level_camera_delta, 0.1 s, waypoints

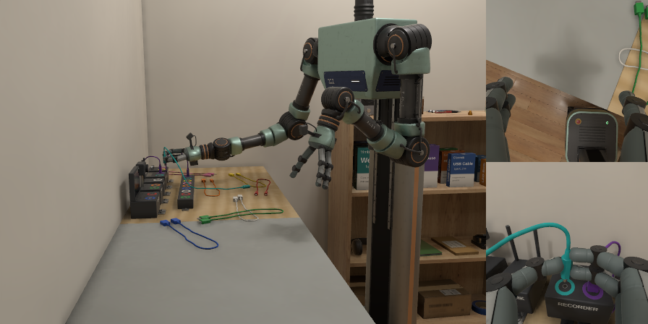R -314 308 1866, -97 11 -22, -23 -6 97, 5, tips 0 -12 129, 12 10 130, -12 10 131. L 176 278 1331, -37 91 -17, -42 0 91, 126, tips 0 75 145, 12 -74 147, -12 -74 147. Base. Camera 1228, 0 17 99, 100 1 0

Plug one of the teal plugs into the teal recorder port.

R492506499501510503495t500515489i500488493m500487493 L500500500501500499500 B500500500
